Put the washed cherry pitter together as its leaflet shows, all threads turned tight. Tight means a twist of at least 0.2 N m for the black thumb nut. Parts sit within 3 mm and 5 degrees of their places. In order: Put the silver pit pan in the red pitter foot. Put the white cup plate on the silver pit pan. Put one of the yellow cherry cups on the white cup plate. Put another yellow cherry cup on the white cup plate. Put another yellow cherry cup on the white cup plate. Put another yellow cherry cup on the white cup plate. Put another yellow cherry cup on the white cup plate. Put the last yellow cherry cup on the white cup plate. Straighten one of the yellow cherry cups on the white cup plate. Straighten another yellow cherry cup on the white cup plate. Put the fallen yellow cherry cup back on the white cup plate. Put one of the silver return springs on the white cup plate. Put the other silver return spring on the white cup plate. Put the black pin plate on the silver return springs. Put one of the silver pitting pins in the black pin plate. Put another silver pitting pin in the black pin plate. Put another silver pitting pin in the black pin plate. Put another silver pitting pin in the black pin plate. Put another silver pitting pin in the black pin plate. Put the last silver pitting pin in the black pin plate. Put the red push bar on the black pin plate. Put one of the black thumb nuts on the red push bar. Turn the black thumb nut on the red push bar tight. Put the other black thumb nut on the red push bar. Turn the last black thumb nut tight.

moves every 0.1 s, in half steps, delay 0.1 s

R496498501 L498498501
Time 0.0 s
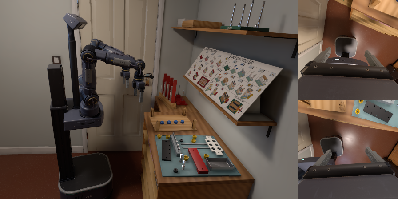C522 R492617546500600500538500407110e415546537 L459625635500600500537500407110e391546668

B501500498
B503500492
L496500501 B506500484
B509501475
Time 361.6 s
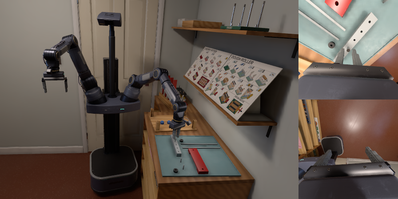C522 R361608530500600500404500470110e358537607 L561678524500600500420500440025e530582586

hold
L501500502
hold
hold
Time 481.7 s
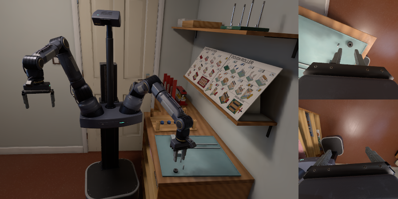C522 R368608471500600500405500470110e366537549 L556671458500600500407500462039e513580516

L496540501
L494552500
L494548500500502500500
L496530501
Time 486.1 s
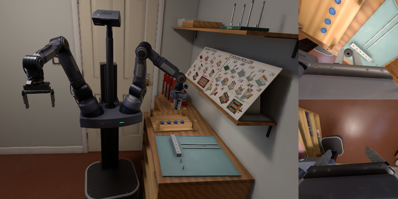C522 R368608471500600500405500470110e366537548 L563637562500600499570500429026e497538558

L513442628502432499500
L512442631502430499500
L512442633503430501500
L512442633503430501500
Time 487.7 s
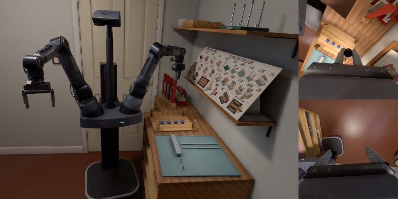C522 R368608471500600500405500470110e366537548 L570604638500600501580500560026e520539578

hold
L498502501
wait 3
B497500500
B490502500
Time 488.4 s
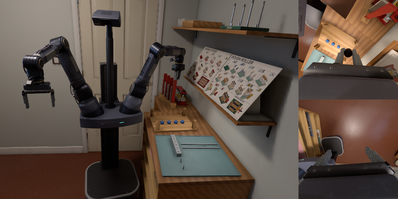C522 R368608471500600500405500470110e366537549 L570604638500600501580500560026e520539578

B479504500
B467506500
R499496509 B456507499
L497500505497500499500 B447508499
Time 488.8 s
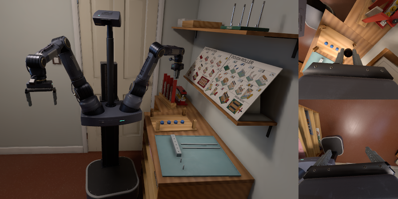C522 R367609481500600500405500470110e365537557 L568604648500600501580499560026e519539586

B442509500
B436510500
B433511499
B433511499
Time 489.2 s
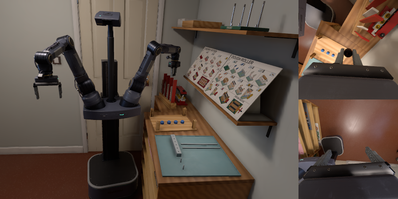C522 R362608511500600500404500471110e360537588 L564604677500600500580500560026e515539617

B433512500
B438511500
B442510499
B451507499
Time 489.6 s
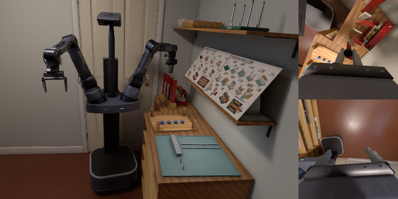C522 R359608535500600500404500471110e357537609 L561604701500600500580500560026e512539638

B460506500
L500498494 B469505500
B480504500
hold
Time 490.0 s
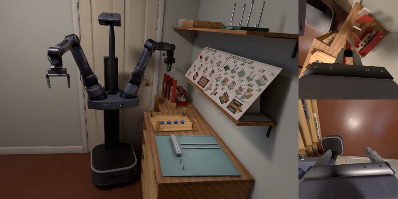C522 R356608551500600500404500471110e355537627 L559604717500600500580500560026e509539655

hold
hold
hold
hold
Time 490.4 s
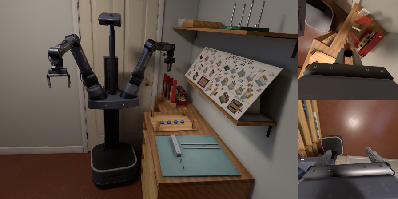C522 R357608551500600500404500471110e355537629 L559604717500600500580500560026e509539657

hold
hold
hold
L511504509
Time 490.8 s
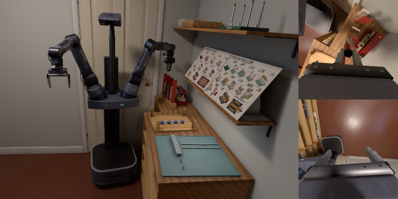C522 R357608552500600500404500471110e355537629 L559604717500600500580500560026e509539658

L526512521
L547524539
L564534553e465500676
L574542566e478530703
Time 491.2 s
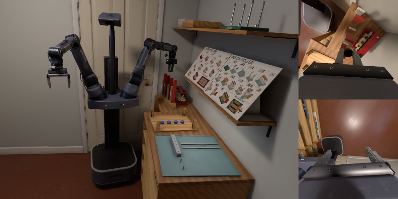C522 R357608552500600500404500471110e355537629 L568609724500600500580500560026e505537680

L585556573e516564684
L586562575e549582637
L584566576e565592603
L574566577
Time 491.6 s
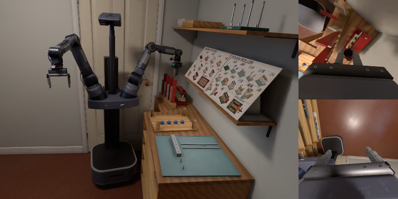C522 R357608552500600500404500471110e355537629 L583619738500600499580500560026e509548707

L568568579
L551564565
L535562548
L517550526
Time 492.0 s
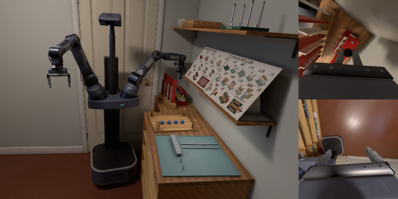C522 R357608552500600500404500471110e355537629 L596634752500600499580500560026e523569721

L506536511
L499522504
hold
hold
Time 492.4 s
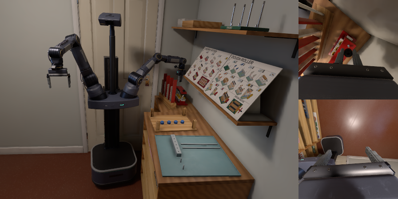C522 R357608552500600500404500471110e355537629 L598641755500600500580500560026e527575724

L497498499
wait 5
L497496499
hold
hold
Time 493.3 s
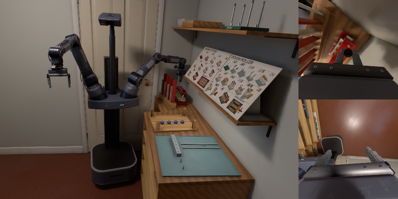C522 R357608552500600500404500471110e355537629 L598641755500600500580500560026e526575724

hold
L500514500
L502528499
L502536499
L501534502
